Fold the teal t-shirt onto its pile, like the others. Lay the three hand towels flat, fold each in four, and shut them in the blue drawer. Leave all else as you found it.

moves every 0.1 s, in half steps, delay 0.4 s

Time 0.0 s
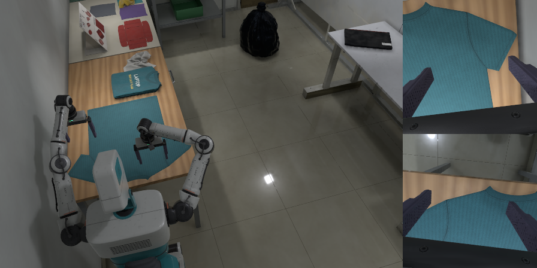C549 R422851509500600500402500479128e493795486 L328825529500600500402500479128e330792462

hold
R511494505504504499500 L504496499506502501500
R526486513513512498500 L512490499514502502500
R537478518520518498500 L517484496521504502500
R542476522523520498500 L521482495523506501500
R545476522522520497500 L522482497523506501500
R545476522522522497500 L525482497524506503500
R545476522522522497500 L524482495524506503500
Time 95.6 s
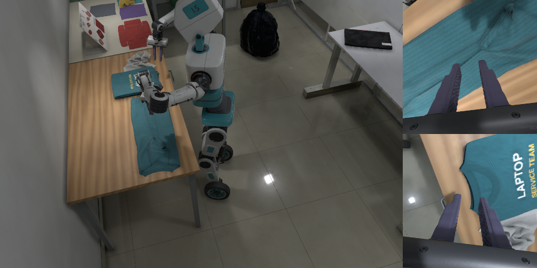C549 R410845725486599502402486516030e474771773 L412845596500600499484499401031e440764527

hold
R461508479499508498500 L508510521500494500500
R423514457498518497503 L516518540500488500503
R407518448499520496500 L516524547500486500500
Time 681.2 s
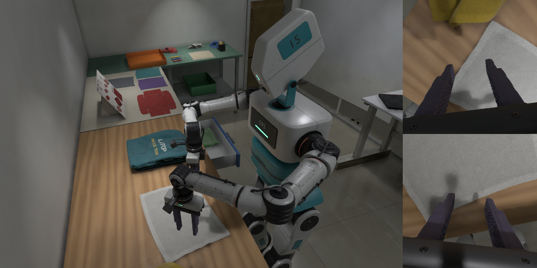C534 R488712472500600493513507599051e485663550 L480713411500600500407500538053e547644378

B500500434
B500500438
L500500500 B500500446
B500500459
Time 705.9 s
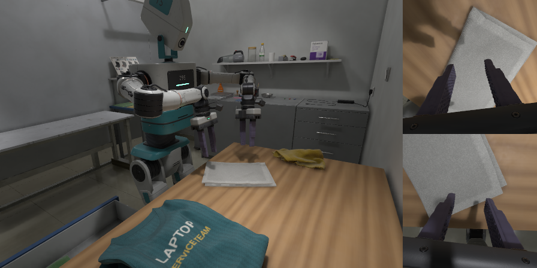C518 R510597477515599494435505424050e462528418 L555597500498597477555482418050e570524589

R497502477511528505500 L458502501498474504500
R499502478514528504503 L458502499498474504500
R498504480514528504500 L456502499498472504500
R496504479513528506504 L456502501498472504500e498498480
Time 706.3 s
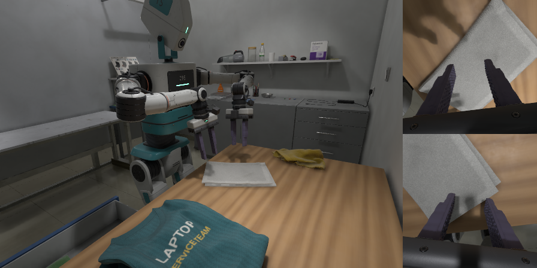C518 R509597470516599501421513440050e451529413 L545597500499598478573486433050e570525586

R498504482511528505500 L456504501498474504500e497502475
R498506484511528505500 L456506501498474502503
R498508486513528506500 L454508500498474504500
R500508486514528504500 L452508500498472504500
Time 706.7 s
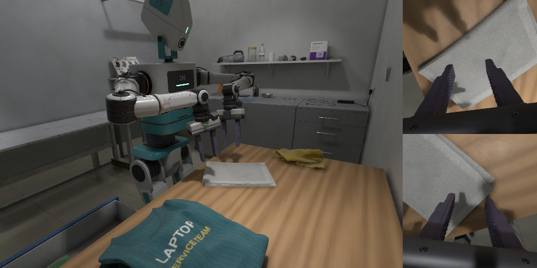C518 R509598466513599508409515460054e444530411 L536597500502597476585486450053e570526583

R501508488514528504500 L452510500500472504500
R501510488511528505504 L452512500500474504500
R501512490511528505500 L452512500498474504500
R501514492512526503500 L454512500498474502503
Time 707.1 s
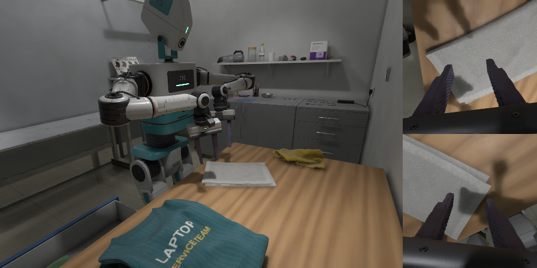C518 R509599462512598515403514482054e439531411 L526599500504597475594488468056e569528577

R500508496508516503500 L470508500498484502500
R500502498
R500500500500500500500
R500500500
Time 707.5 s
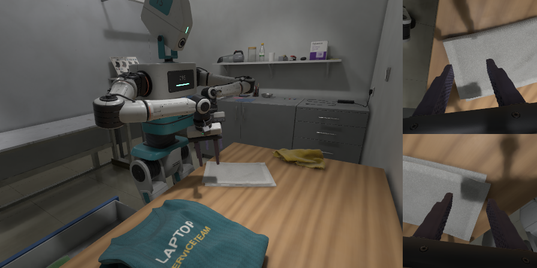C518 R509601460512597521401511505058e435533410 L515601500507597475599489488056e566532568

L500500500
hold
hold
R497516508498500500500 L498518504504500498500
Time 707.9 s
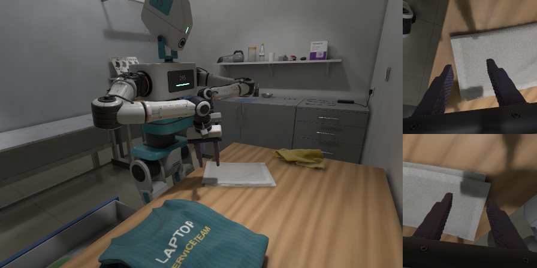C518 R509602460512597523401510510058e434533410 L513602500508596475599490493059e565534565

R494532515494502499497 L497534506506502499496
R492538517492504499500 L497538506508502499500
R494536515494504499500 L497536506508502499495
R494534513494502501500e514510504 L497534506506502499500
R495532509492502501500e516508504 L497532506506502499500
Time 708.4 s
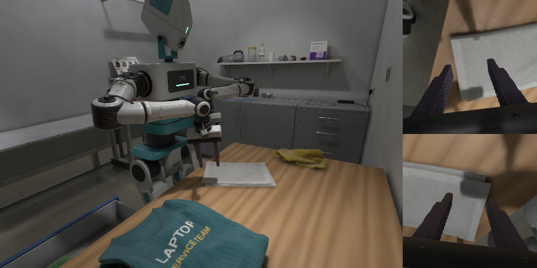C518 R509603460512597523401510510058e434534410 L512603500508597476599490493059e565535564

R497528506492502499497e513510506 L500530504506502499500
R498528504494502499500e509512505 L500528504506502499500
R498526502 L500526502504502498500
R500524500 L500524500
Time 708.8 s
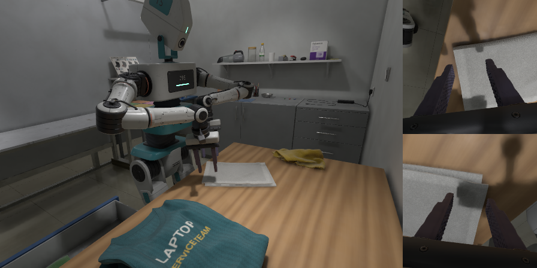C518 R507611463513598517401511512055e436537411 L512611502509598481599489490054e563539562

R500522500 L498520500
R500520500 L498520500
R500518500 L500518500
R500516500 L500516500
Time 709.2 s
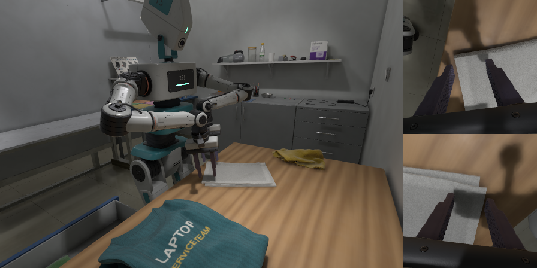C518 R507618464513598513401511512052e438539412 L512618503510598485599489488054e562541561

R500510500 L500510500e500498498
L500504500500500500497
hold
hold
